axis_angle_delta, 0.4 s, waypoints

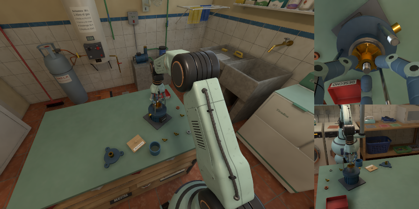R 597 -27 1015, 0 0 -100, 65 76 0, 29, tips 0 -23 147, 20 11 146, -19 11 146. Base. Camera 45 182 1573, 66 -25 -71, -35 -94 0

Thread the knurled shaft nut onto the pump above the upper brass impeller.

position: -0.9 -0.6 5.8; rotation: 0.00 -0.06 1.00 2.0; gripper: 3.9; thumb: 0.0 -0.6 0.0; index: 0.4 0.2 0.1; middle: -0.5 0.3 0.0
